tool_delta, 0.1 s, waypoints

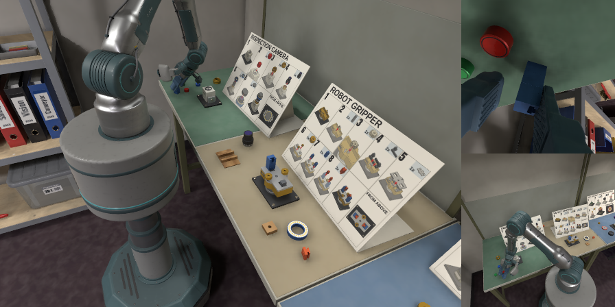R -268 670 1319, -53 79 32, -51 0 -86, 35. Base. Camera 706, 0 63 77, 100 0 0

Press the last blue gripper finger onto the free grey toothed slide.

R500498503501500502500 B500499500
